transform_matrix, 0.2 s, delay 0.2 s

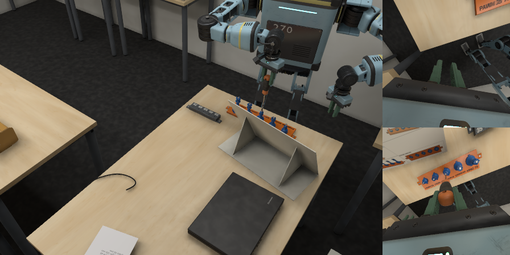R 382 -45 998, 0 1 -100, -43 -90 -1, 31. L 328 277 865, 0 -1 -100, -71 -71 1, 21. Base. Camera 1688 98 1898, -67 -27 -69, -37 93 0
right matrix: 0.904 -0.427 0.004 0.382 -0.427 -0.904 0.014 -0.045 -0.002 -0.015 -1.000 0.998; gripper: 0.031
left matrix: 0.707 -0.707 -0.004 0.328 -0.707 -0.707 -0.005 0.277 0.001 0.006 -1.000 0.865; gripper: 0.021
base: 0.000 0.000 0.000

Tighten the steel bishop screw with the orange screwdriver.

right matrix: 0.885 0.466 0.003 0.384 0.466 -0.884 0.015 -0.047 0.010 -0.012 -1.000 0.998; gripper: 0.000
left matrix: 0.708 -0.707 -0.005 0.328 -0.707 -0.708 -0.005 0.277 0.000 0.007 -1.000 0.865
